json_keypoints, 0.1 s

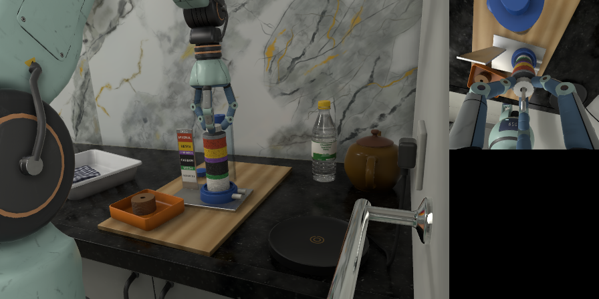R 524 -101 198, -1 0 -100, -51 -86 1, 31, tips 0 -24 147, 20 11 146, -20 11 146. Base. Camera -265 -252 369, 95 16 -28, 14 -99 -7
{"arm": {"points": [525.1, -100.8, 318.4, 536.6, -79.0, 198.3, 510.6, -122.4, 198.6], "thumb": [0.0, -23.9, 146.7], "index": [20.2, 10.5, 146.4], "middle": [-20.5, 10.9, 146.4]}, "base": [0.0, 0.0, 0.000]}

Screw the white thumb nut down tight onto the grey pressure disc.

{"arm": {"points": [524.9, -100.4, 318.4, 538.6, -91.0, 198.2, 508.7, -110.4, 198.6], "thumb": [0.0, -20.8, 145.7], "index": [15.3, 8.6, 144.7], "middle": [-17.4, 8.6, 145.2]}}
